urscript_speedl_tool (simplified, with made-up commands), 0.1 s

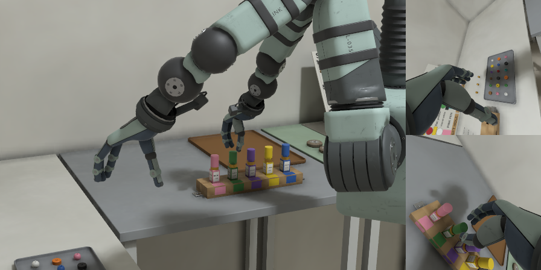R 82 523 1653, 0 100 -1, -53 1 85, 27, tips 12 20 104, 20 59 105, 5 59 105, -8 34 55. L -117 391 1058, 0 100 0, 92 0 -38, 81, tips 13 10 103, 18 -89 104, 3 -89 105, -11 -90 102. Base. Camera 1444, 0 29 96, 100 0 0

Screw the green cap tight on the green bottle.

right: speedl(in_tool([0.000, 0.000, 0.000, 0.01, -0.06, -1.89]), a=5)
right: rq_move(170)
right: set_thumb([0.000, 0.000, 0.000])
right: set_index([0.000, 0.000, 0.000])
right: set_middle([0.000, 0.000, 0.000])
right: set_ring([0.000, 0.000, 0.000])
left: speedl(in_tool([0.000, 0.000, 0.000, 0.00, 0.00, 0.00]), a=5)
left: rq_move(0)
left: set_thumb([0.000, 0.000, 0.000])
left: set_index([0.000, 0.000, 0.000])
left: set_middle([0.000, 0.000, 0.000])
left: set_ring([0.000, 0.000, 0.000])
set_base([0.000, 0.000, 0.00])
